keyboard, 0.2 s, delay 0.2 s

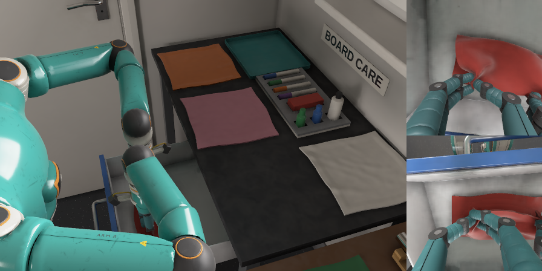R -151 870 607, -1 100 0, -28 0 96, 0, tips 0 -5 143, 12 -1 142, -12 9 146. L -170 871 735, -1 100 0, 40 0 -92, 0, tips 0 6 143, 12 -9 146, -12 -7 145. Base. Camera 1622, -1 68 73, 100 1 0

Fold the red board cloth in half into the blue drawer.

R> a3 f8 s1 L> a4 f8 s1 q1
